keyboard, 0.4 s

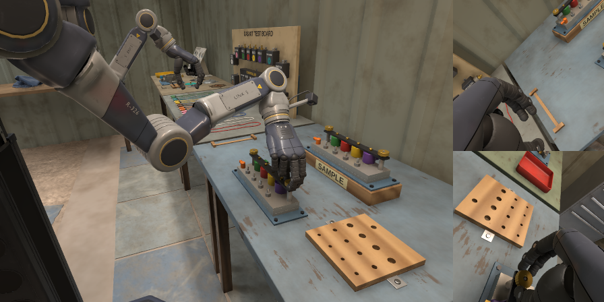R 135 337 562, 0 100 0, 20 0 -98, 19, tips 15 28 124, 24 61 126, 6 63 126, -10 43 56, -22 42 51. L -138 171 962, 0 100 0, -99 0 -16, 32, tips 15 -23 124, 23 -71 126, 6 -70 125, -10 -41 66, -21 -39 59. Base. Camera 425, -2 41 91, 100 5 0

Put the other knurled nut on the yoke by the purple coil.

R> q35 z12 thumb 0 -4 0 index 0 8 0 middle 0 7 0 ring 1 0 4 little 1 -2 3 L> x1
